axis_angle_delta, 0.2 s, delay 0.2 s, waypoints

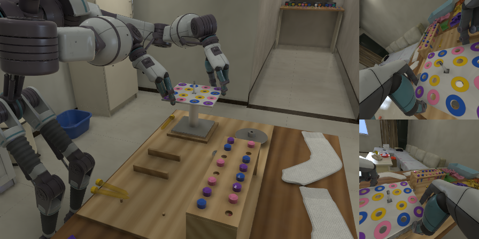R 636 87 178, 25 26 -93, 77 -64 3, 37, tips 20 20 153, 21 97 154, 9 56 78. L 773 253 176, 11 8 -99, -76 65 -3, 32, tips 21 -22 153, 21 -93 154, 8 -56 79. Base. Camera 1095 -751 571, -39 80 -45, 90 44 -1

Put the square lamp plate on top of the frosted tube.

right position: 0.1 0.2 0.0; rotation: 0.77 -0.51 -0.39 1.4; gripper: 3.6; thumb: 0.0 -0.1 0.0; index: 0.0 0.1 0.1; middle: 0.0 0.0 0.0
left position: -0.2 -0.4 -0.1; rotation: -0.10 0.02 -0.99 0.7; gripper: 3.2; thumb: 0.0 0.1 0.0; index: 0.0 -0.1 0.1; middle: 0.0 0.0 0.0
base: 0.0 0.0 0.0
